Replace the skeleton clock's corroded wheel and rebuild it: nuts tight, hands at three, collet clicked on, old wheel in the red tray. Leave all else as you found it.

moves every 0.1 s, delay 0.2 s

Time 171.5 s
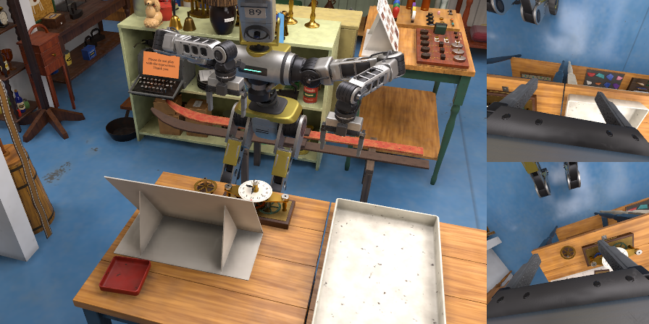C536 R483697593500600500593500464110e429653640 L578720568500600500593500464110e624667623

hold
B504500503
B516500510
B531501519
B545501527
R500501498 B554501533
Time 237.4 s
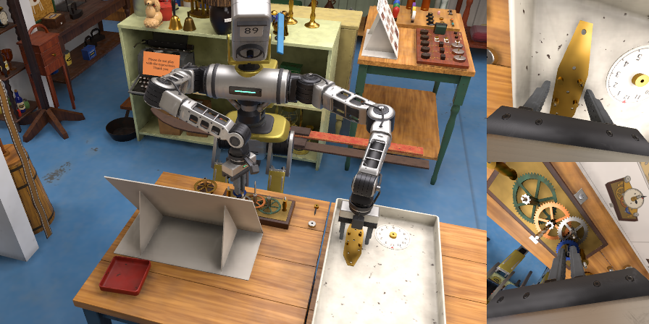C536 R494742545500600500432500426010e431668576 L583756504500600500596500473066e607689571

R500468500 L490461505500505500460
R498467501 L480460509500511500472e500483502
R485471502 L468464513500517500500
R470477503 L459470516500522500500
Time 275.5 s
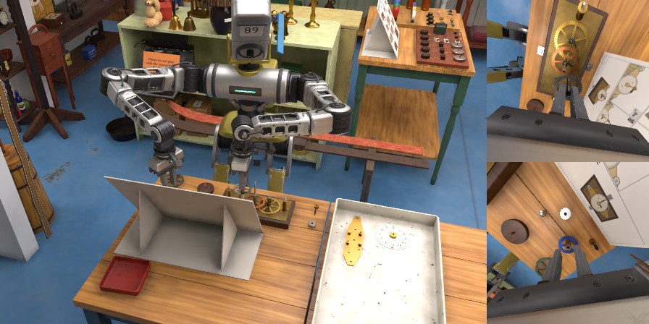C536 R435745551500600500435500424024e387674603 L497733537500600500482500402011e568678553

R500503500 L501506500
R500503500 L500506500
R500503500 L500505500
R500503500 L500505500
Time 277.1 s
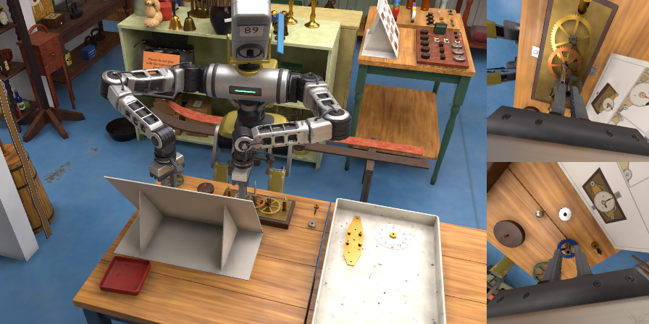C536 R435750551500600500435500424024e387676602 L497743537500600500482500402011e568684552

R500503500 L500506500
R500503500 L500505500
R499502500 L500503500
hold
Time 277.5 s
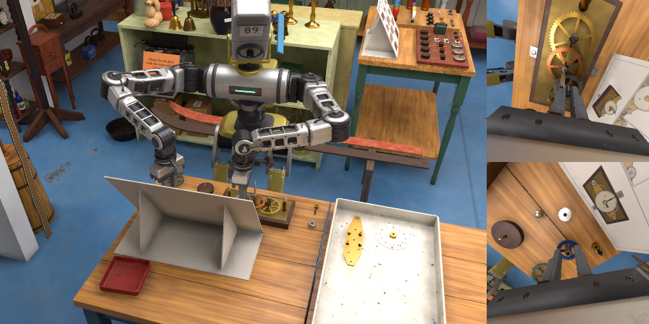C536 R435751551500600500435500424024e387677602 L497745537500600500482500402011e568685552

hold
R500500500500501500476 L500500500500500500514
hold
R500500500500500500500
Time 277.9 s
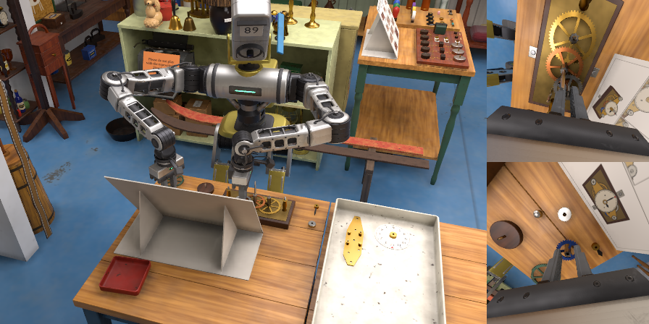C536 R435751551500600500435500424016e387677602 L497745537500600500482500402012e568685552

hold
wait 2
R501491500 L500489500
R501480500 L500476500
R506470499 L500462500e499480502
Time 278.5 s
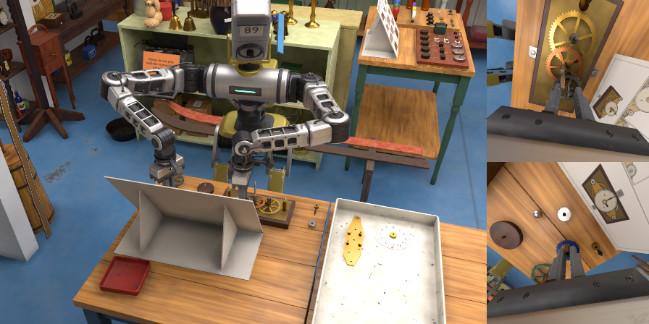C536 R435751551500600500435500424010e387676602 L497745537500600500482500402025e568684552

R513465499 L502455500501499500540e502476504
R524464497 L513456495500495500540e510477506
R534466496 L526463489500489500537
R542471494e526480479 L539473484500483500500
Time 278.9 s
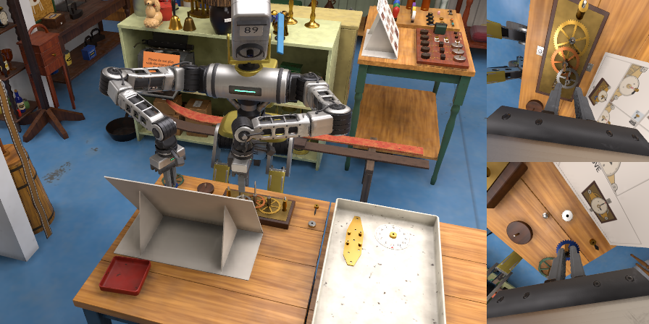C536 R439738551500600500435500424010e390670601 L498728537500600500483500401045e570675554

R546477494e530482477 L547483481501478500500
R548481494e533485477 L552491480500476500500
R549484495e535488477 L553496479500475499500
R550488494e538490478 L553500479500475499500
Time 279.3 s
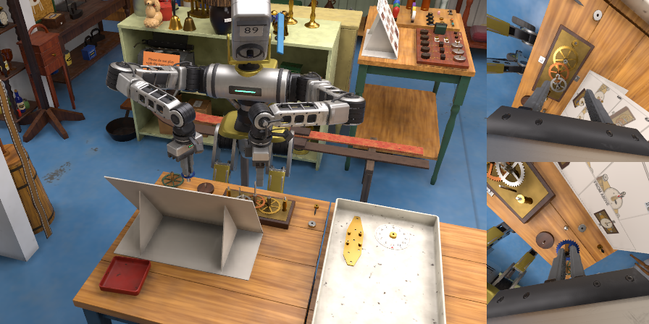C536 R457726549500600500435500424010e403663591 L516718530499600500510500401066e584673559

R551492494500501500500 L553502478500475500500
R552496494 L553505478500476500500
R549501494 L553508479500476500500
R538509495 L552512479500475499500e520505513
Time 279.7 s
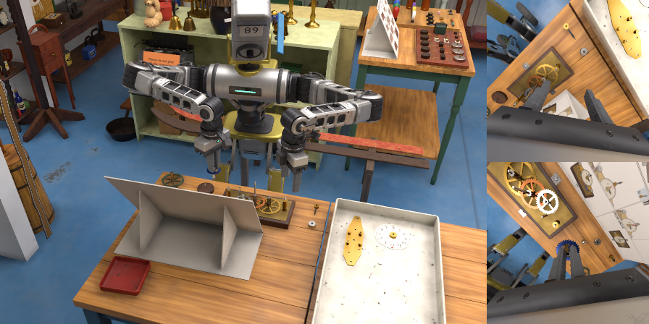C536 R479721547499600500434500425010e420659582 L539718521499600500546500411066e597675565

R526515497 L551514480500475499500
R512517498 L550516480500476500500
R504516499 L549521480500476500500
R500512500 L546527481500475499500
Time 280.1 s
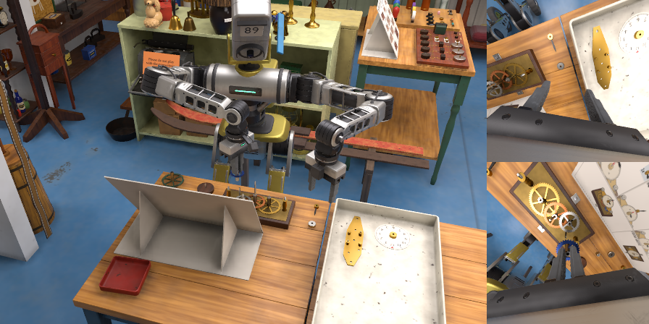C536 R494726545499600500434500425010e431662578 L561723513500600500575500434066e605679571

R499507500 L540533484500476499500
L530537488499481500500
L518537493499487500500
L508531497499493500500e501506500
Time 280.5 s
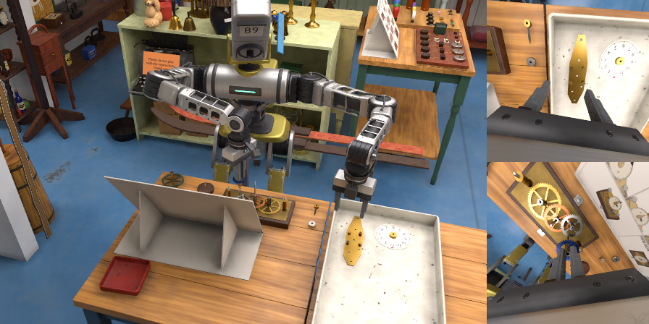C536 R494730545500600500434500425010e431664577 L579734506500600501592500461066e607683572

L502524499e500505499
L499515500
L499511500
hold
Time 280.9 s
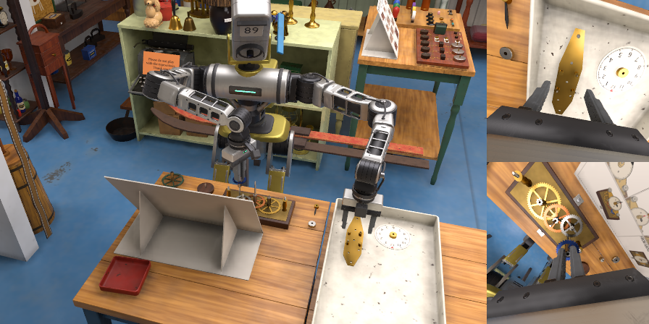C536 R494730545500600500434500425010e431664577 L584748504500600500596500473066e608688572

hold
hold
R501500501 L500501500
R501501501 L500503500
R501503501 L500504501
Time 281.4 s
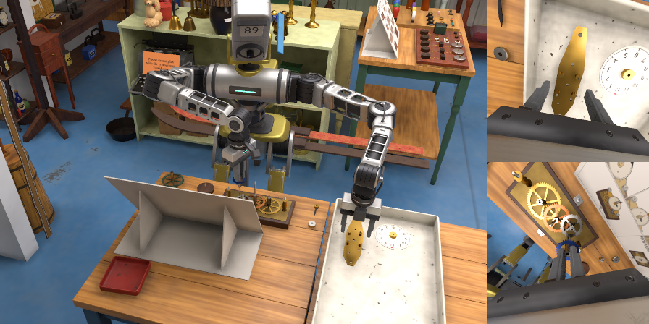C536 R494730545500600500434500425010e431664577 L583750504500600500596500473066e608688572

R500505500 L500504501
R500505500 L500504500
R500505500 L500503500
R500506501500500499500 L500503500
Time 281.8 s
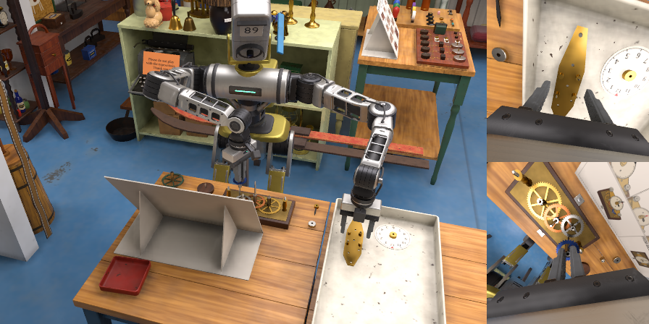C536 R494732545500600500434500425010e431664577 L583752505500600500596500473066e608689572

R500506501 L500503500
R501506501 L500502500
R501506500 L500502500
R501506500 L500503500
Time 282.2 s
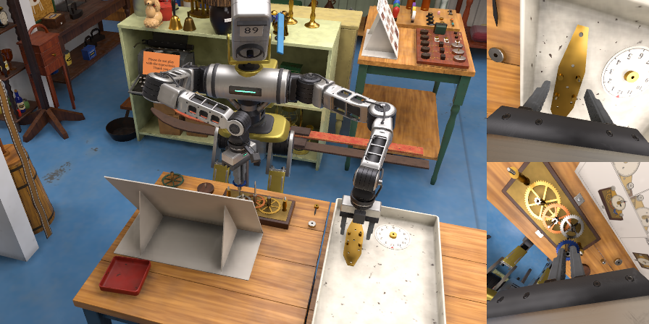C536 R494734545500600500434500425010e431666577 L583753504500600500596500473066e608689572

R500505501 L500503500
R500505501 L500503500
R500506501 L500503500
R501506500 L500503500
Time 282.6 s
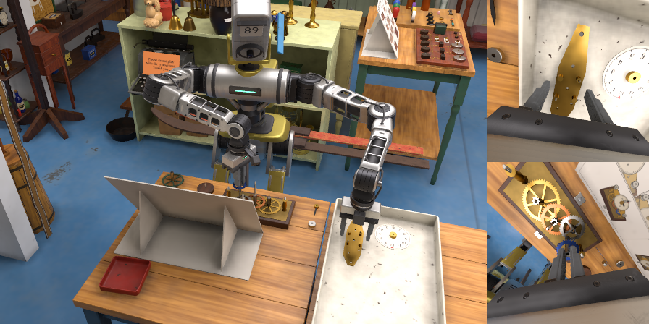C536 R494736545500600499434500425010e431667576 L583754504500600500596500473066e608690572

R501506500 L500503500
R501506500 L500503500
R500506501 L500503500
R500505501 L500503500
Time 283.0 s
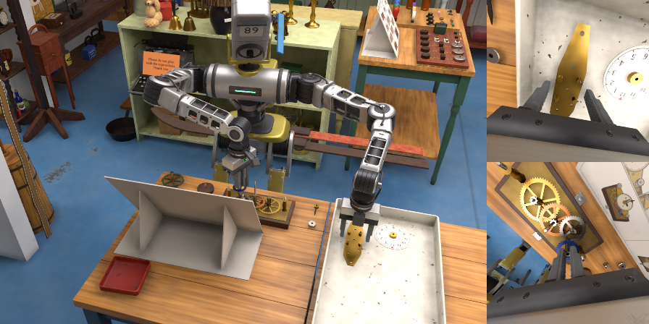C536 R494739545500600500434500425010e431668576 L583756504500600500596500473066e608690572

R500505501 L500503500
R501506500 L500503500
R501506500 L500503500
R501506500 L500503500
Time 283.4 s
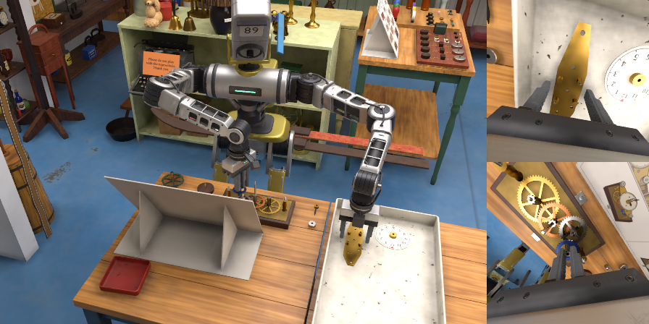C536 R494741545500600500434500425010e431669575 L583757504500600500596500473066e608691572

R500506501 L500503500
R500504501
hold
hold
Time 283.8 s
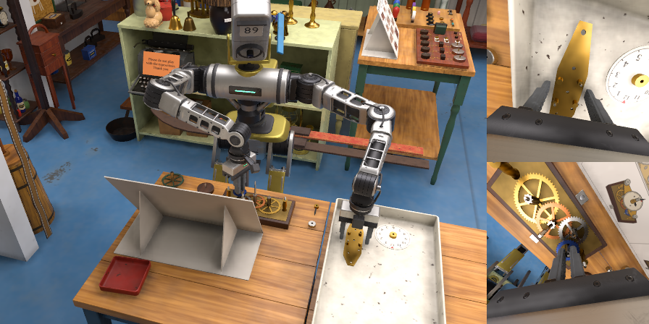C536 R494744545500600500434500425010e431670575 L583758504500600500596500473066e607691572

R501501500500500500514 L500501500500500499460
L500501500500500499460
R500500500 L500501500501500500460
L501501500501500500490
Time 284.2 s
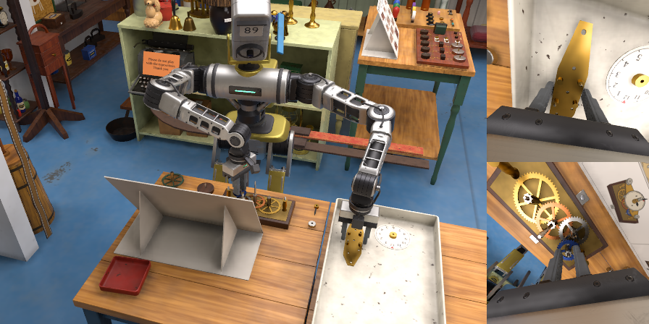C536 R495744545500600499434500425024e431670575 L583758504500600500596499473051e607691571

L501501500500500500490
L501501500500500500490
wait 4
R500492500 L501494500
R500483500 L501486500
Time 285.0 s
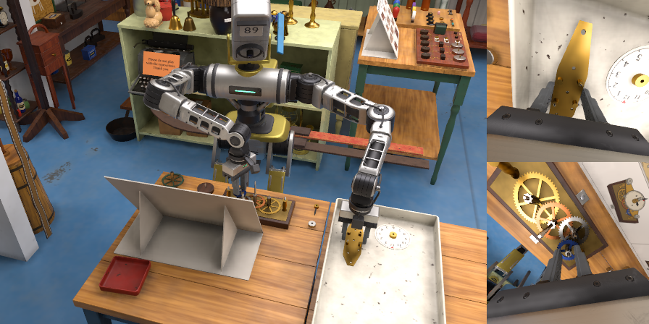C536 R494744545500600500434500425024e431670575 L583758504500600500596500473052e607691571

R500473500 L499475500
R498468500500498500512e498484506 L498468500
R487470499500491500500e490485508 L499465500
R475477497500483500500 L498464500500501500500
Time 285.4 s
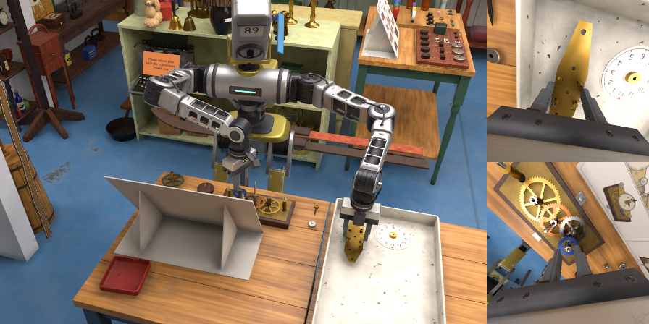C536 R494736545500600499435500424024e430665577 L584751505500600500596500473052e608688572

R462488496501472500500 L489462504500506500500e499484501
R452497495500463500500 L479460509500513500500
R448504495500459500500 L467464516500521500500
R449510495500459501500 L458470520500527500500
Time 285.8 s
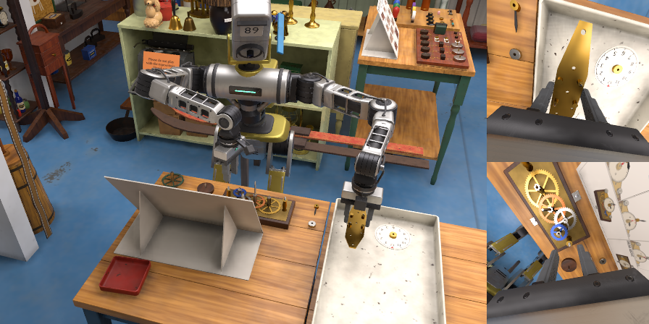C536 R482728544500600500462500408036e418665581 L581736506500600500594500467052e608682572

R451516494500459501500 L454477522500529500500
R452520494500458500500e471516515 L451481523500529500500e490490493
R456527495500458500500 L450485524500530500500e487490491
R463532496500460500500 L450487524501530500500e484492489
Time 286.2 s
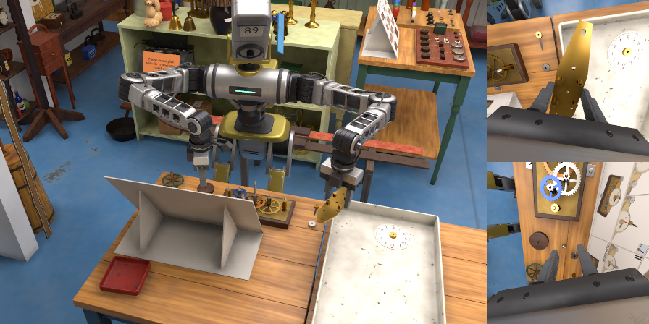C536 R460733541500600500522500402036e403672587 L563724514501600500574499433052e605678571

R475532498500467501500 L450489524501530501500e480492487
R487527499500476501500 L449491524500530501500e477492486
R495521500500487500500 L449493524500529500500e474493485
R499515499 L449496524500529500500e471494485
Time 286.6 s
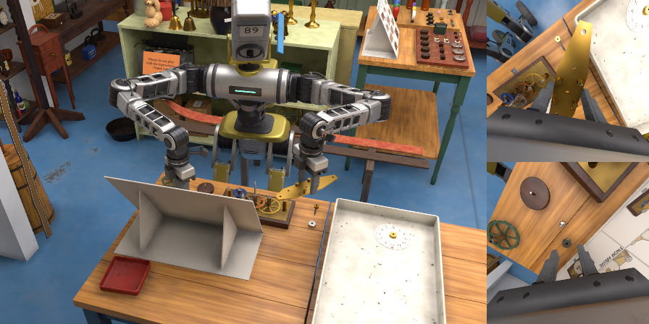C536 R446746539500600500568500427036e397680590 L540719524500600500537500407052e597675565

R500508500 L449499524500530500500e468495485
L451503524500529501500e467497486
R500500500 L460509520501523501500
L472515514501516500500
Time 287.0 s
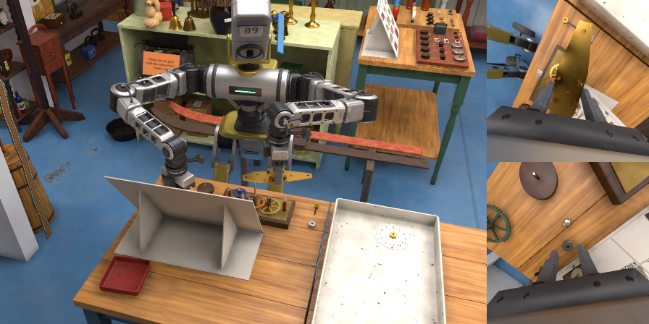C536 R446751539500600500573500432036e397681590 L518718534501600500494500400052e583673558

L486516506500509500500
L496515502
L500510500
L501505500
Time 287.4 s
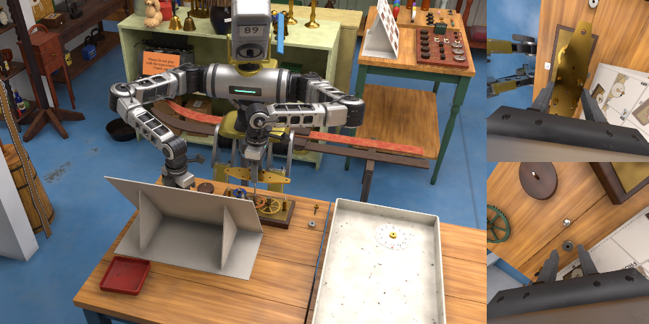C536 R446751539500600500573500432036e397682590 L508724539501600500473500404052e578675556

L500501500
hold
L500499500
hold
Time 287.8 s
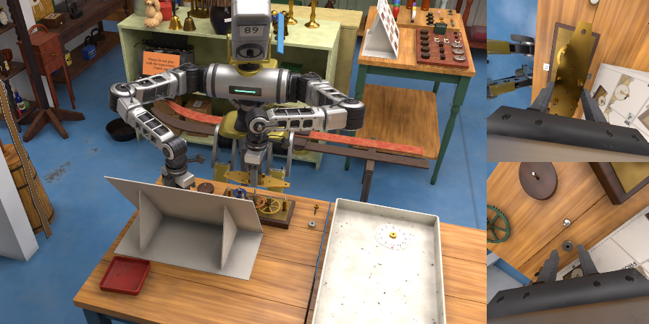C536 R446751539500600500573500432036e397682590 L508727539500600500473500404052e578676555

hold
L500500500
L500501500
L501502500
L501504500
L500505500
L500505500
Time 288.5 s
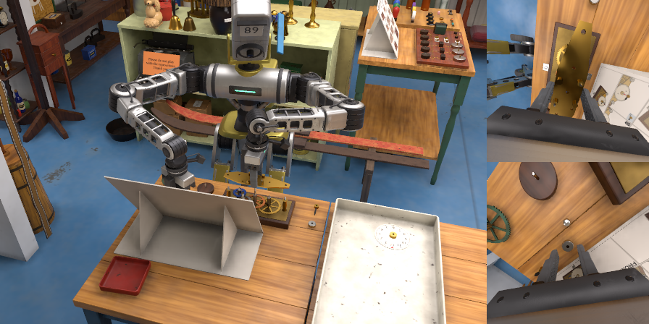C536 R446751539500600500573500432036e397682590 L508728539500600500473500404052e578677555

L500505500
L500505500
L500504500
L500504501
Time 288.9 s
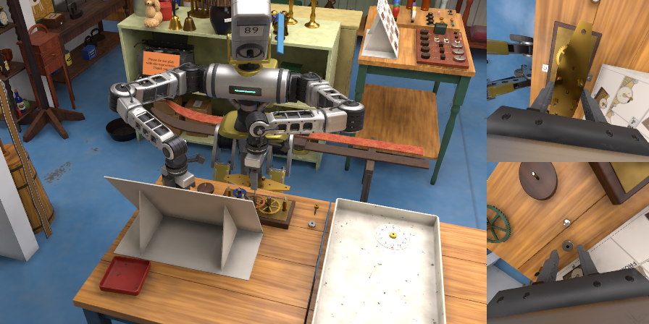C536 R446751539500600500573500432036e397682590 L508731539501600500473500404052e578678555

L500505501
L500505500
L500504500
L500504500
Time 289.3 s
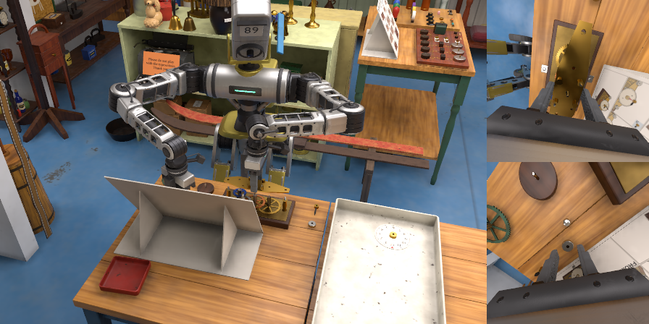C536 R446751539500600500573500432036e397682590 L508733539500600500473500404052e578679555

L500505500
L500505500
L500505500
L500504500
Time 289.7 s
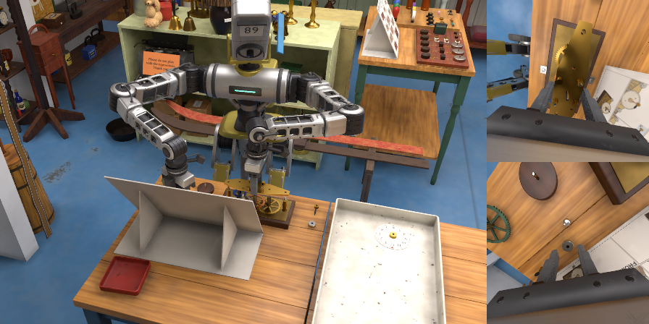C536 R446751539500600500573500432036e397682590 L508736539501600500473500404052e578681555

L500504500
L500505500e500500500
L500505500e500500500
L500504500e500501500
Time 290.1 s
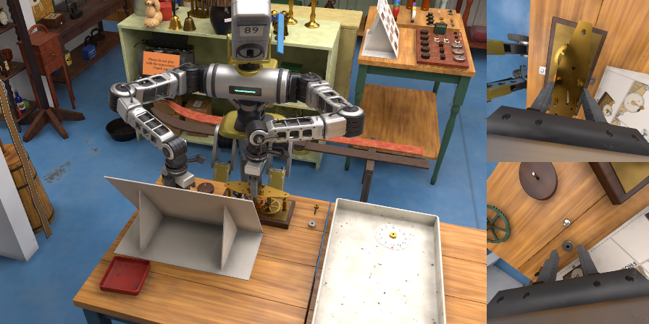C536 R446751539500600500573500432036e397682590 L508738539500600500473500404052e578682555

L500505501e501502500
L500505501e501502500
L500505500500500500514e501502500
L500504500e500501500
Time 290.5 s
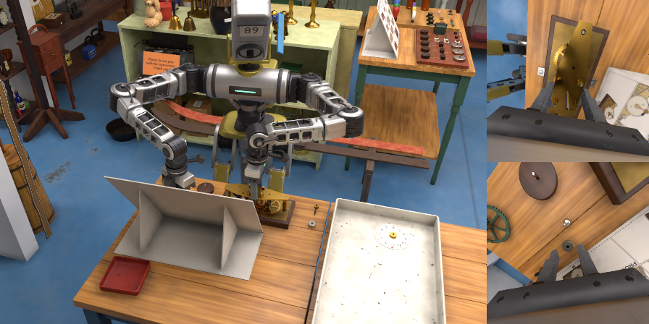C536 R446751539500600500573500432036e397682590 L508740539500600500473500404052e578683555

hold
hold
hold
hold
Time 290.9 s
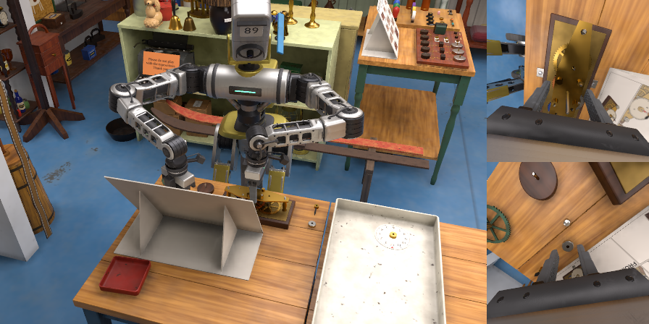C536 R446751539500600500573500432036e397682590 L508742539500600500473500404066e578683555

L500493500
L500485500
L500477500
L500472500
L500469500
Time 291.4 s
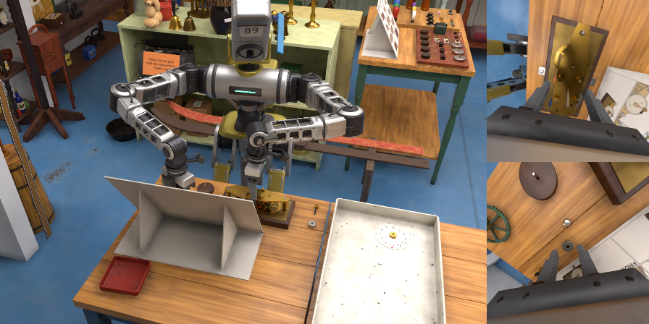C536 R446751539500600500573500432036e397682590 L508736539500600500473500404066e578680555

L502468499500498500470
L512472494500490500500
L524479489500480500500e519489509
L538492484500468500500e529495512
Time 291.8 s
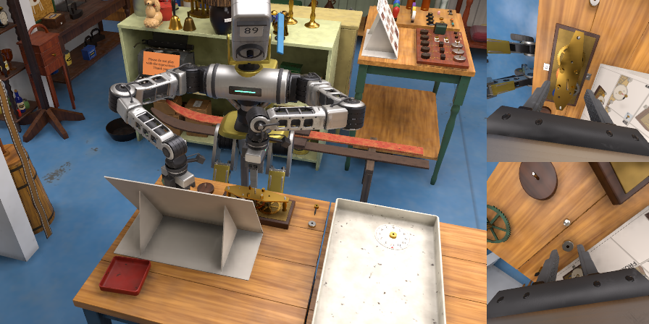C536 R446751539501600500573500432036e397682590 L509724538500600500476500403052e578676556

L546503481500458500500e534503514
L549512480500454500500e535507516
L548518480500454500500e531509516
L545523481500454500500e527511515
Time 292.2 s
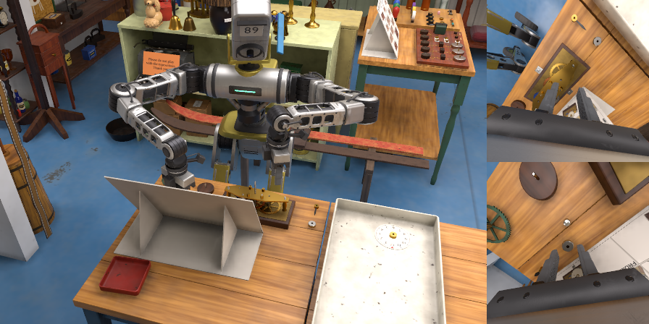C536 R446751539501600500573500432036e397682590 L529723531500600500535500406036e593675563

L542529482500454500500e524513514
L537535484500454500500
L531540487500455499500
L520538492500463499500
